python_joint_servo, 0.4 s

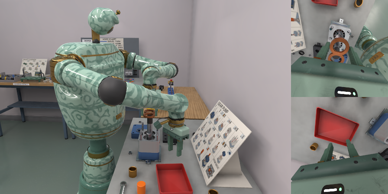R joints 88 25 -107 86 -118 84 -19, 482 -122 153, 0 0 -100, -84 54 0, 42. L joints 80 18 -85 120 121 -119 69, 308 23 246, -1 0 -100, -95 -31 1, 59. Torso joints 467. Base. Camera 657 -895 621, -36 89 -28, 93 37 0
right.servo_j([1.532, 0.442, -1.860, 1.506, -2.052, 1.471, -0.337])
right.gripper.move(0.042)
left.servo_j([1.400, 0.312, -1.484, 2.089, 2.119, -2.082, 1.207])
left.gripper.move(0.059)
torso.move(0.467)
base.move(0.000, 0.000, 0.000)

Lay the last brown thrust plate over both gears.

left.servo_j([1.392, 0.305, -1.498, 2.078, 2.107, -2.083, 1.205])
left.gripper.move(0.049)
